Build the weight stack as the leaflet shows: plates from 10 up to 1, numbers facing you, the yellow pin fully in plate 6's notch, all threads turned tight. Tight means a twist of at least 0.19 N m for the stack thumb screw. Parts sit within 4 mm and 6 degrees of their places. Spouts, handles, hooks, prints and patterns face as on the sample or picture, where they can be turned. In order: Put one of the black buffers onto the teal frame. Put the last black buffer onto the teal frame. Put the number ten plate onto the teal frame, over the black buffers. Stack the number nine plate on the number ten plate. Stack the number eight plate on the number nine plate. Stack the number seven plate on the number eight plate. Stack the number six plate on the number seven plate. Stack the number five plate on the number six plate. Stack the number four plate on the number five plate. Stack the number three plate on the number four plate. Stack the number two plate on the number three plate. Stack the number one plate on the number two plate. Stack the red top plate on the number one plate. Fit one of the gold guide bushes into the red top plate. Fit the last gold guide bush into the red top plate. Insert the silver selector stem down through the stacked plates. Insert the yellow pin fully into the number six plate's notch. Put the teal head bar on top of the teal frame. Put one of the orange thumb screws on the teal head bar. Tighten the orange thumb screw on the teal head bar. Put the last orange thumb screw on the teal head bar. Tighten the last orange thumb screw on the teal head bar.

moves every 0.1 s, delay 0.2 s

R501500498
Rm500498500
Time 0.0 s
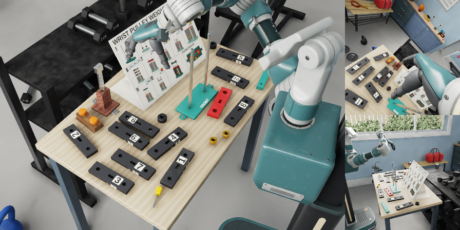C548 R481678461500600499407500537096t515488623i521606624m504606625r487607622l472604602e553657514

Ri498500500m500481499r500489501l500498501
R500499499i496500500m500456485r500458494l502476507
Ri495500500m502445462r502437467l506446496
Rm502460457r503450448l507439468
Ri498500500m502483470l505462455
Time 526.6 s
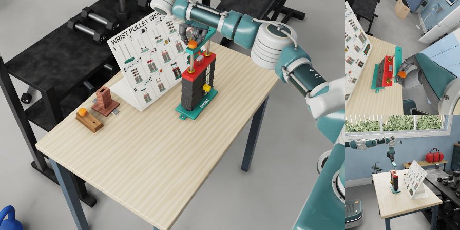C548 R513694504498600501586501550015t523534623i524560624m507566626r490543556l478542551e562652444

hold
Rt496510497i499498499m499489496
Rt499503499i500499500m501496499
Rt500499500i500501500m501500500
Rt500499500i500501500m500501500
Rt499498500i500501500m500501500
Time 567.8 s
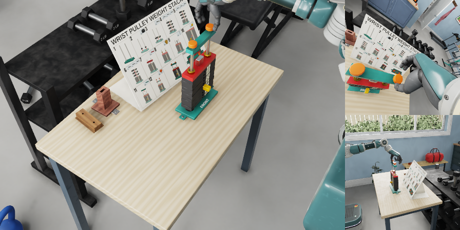C548 R527693529498600500435499576050t516513624i524577625m506577625r490540566l479539560e617655470

Rt501507500
R499499499t501508500
R496499498
R493498497t501508499
R491498497t501509499
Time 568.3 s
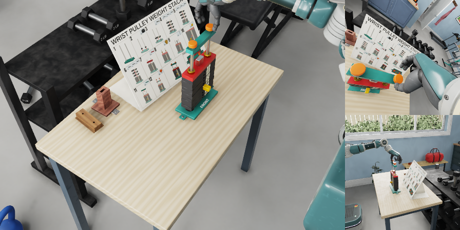C548 R527693528498600500435499576049t516514625i524577625m506577625r490540566l479539560e617655470

R490499499t501510499
R491499502t500511499
R493499504t498510499
R495498506
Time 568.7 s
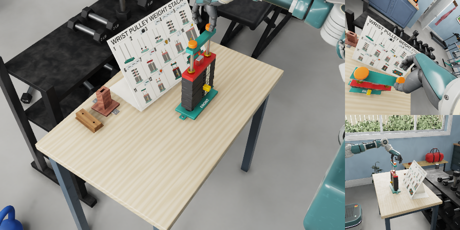C548 R523693527498600499435499576047t518515625i524577625m506577625r490540566l479539560e613655471

R496498506t496504499
R498498507t495501500
R499499507t494499500
R501499508t494498500
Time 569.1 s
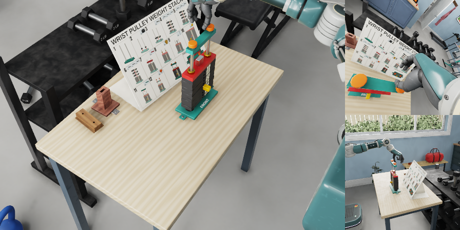C548 R521693530498600500435499576040t518523624i524577625m506577625r490540566l479539560e610655471

R502499508t494496500
R504499507t495494500
R506499505t497493500
R508499503t499493500
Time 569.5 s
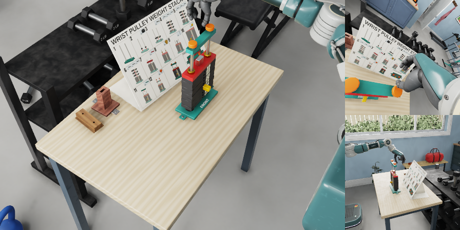C548 R521692534498600500435499576040t513522624i524577625m506577625r490540566l479539560e608655471

R509499502
R509499499t501493501
R509499497
R509499495t502495501
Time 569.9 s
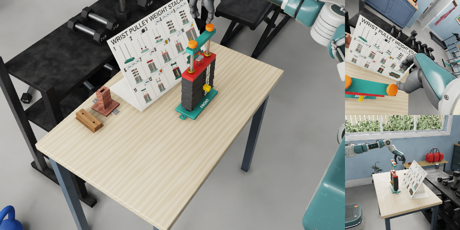C548 R524692536498600500435499576044t512518624i524577625m506577625r490540566l479539560e610655471

R508499494t503495501
R506499493t503497500
R505499491t503498500
R503499490t503500500
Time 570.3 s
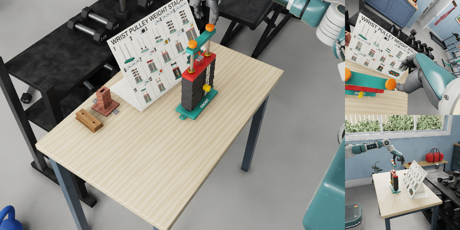C548 R527692535498600500435499576049t513513625i524577625m506577625r490540566l479539560e614655471

R502499490t503501500
R500500490t503502500
R498500490t503503500e502498500
R496499490t503503500e500497501
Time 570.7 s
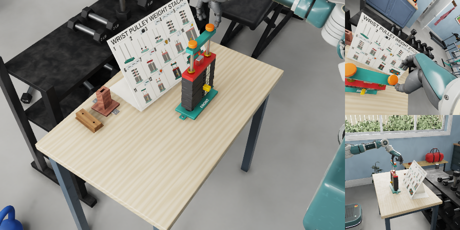C548 R529692532498600500435499576050t514513624i524577625m506577625r490540566l479539560e617655470

R495498491t503504500
R493498493t504505500
R492498495
R491499497t503506500
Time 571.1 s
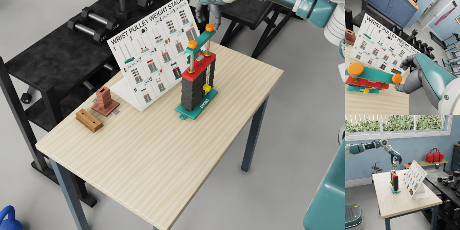C548 R527693529498600500435499576050t515513625i524577625m506577625r490540566l479539560e617655470

R491499499t502508500
R492499501t500508499
R493499503t499508499
R494499505t497507499
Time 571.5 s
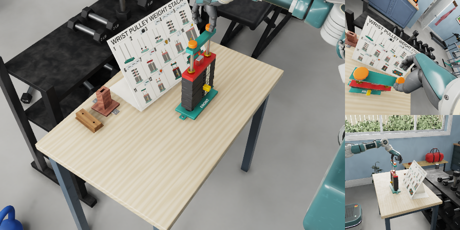C548 R524693527498600500435499576049t519514625i524577625m506577625r490540566l479539560e614655471

R496499506t496505499
R497499507t495504500
R498499506t494502500
Rt494500500
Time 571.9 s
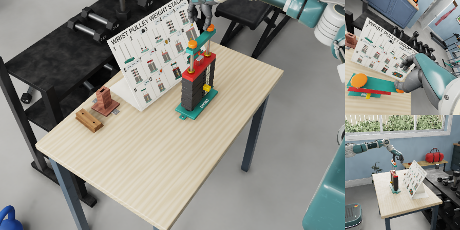C548 R520693530498600500435499576043t519520624i524577625m506577625r490540566l479539560e610655471

Rt494498500
Rt495496500
Rt495495500
Rt495494500
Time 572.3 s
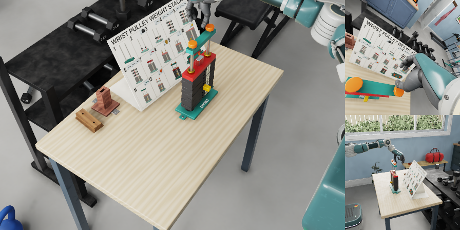C548 R520693531498600500435499576040t516522624i524577625m506577625r490540566l479539560e609655471

R503499500t495492500
R503499503t495491500
R504499506t494491500
R506499507t494490500
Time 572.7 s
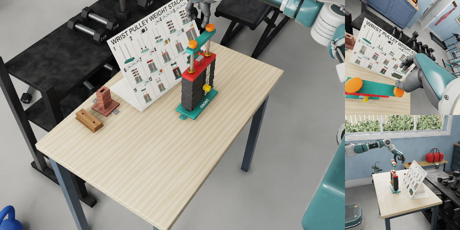C548 R520693532498600500435498576041t516521624i524577625m506577625r490540566l479539560e608655471

R509500506t494490500
R510500504
R511500502t497489501
R510500499t499489501
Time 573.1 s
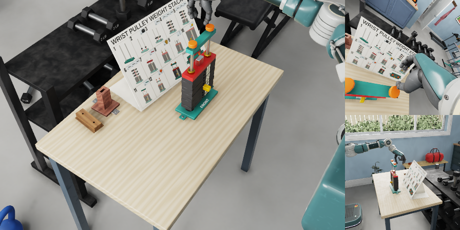C548 R522693536498600500435499576043t512519624i524577625m506577625r490540566l479539560e608655471

R509500496t501492501
R508500495t503496500
R507499494t504499500
R507499493t504501500
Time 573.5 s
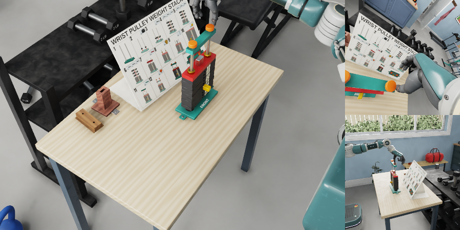C548 R526693536498600500435499576053t510509625i524577625m506577625r490540566l479539560e612655471

R506499492t504503500
R504499491t504504500
R502499491t503504500
Rt503504500
